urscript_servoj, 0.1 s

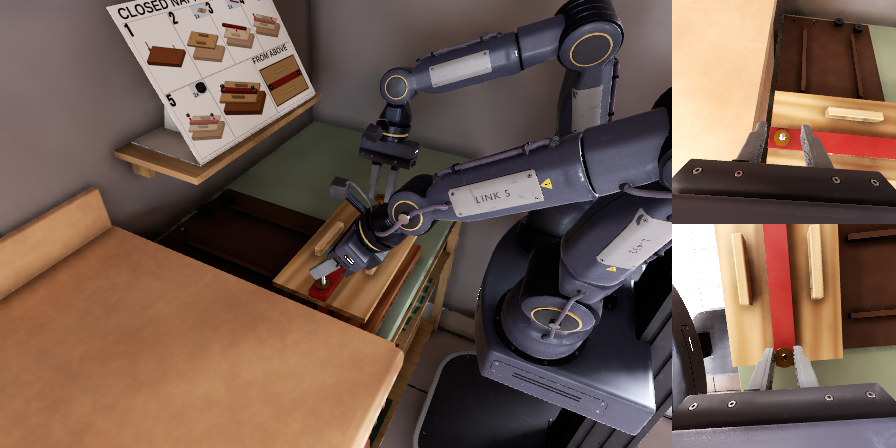R joints -71 46 -57 93 35 65 -83, 423 48 154, 0 24 -97, 100 -2 0, 24. L joints 1 -7 -9 129 -32 16 9, 424 300 164, 65 -1 -76, 0 -100 0, 42. Torso joints 438. Base. Camera 161 797 680, 35 -71 -61, -89 -45 1
servoj([-1.2422, 0.7982, -1.0021, 1.6207, 0.6139, 1.1406, -1.4483]) # right
rq_move(200) # right
servoj([0.0167, -0.1290, -0.1657, 2.2578, -0.5631, 0.2809, 0.1599]) # left
rq_move(157) # left
set_torso([0.438])
set_base([0.000, 0.000, 0.0000])

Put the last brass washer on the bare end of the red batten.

servoj([-1.2369, 0.8020, -0.9978, 1.6218, 0.6166, 1.1341, -1.4516]) # right
rq_move(223) # right
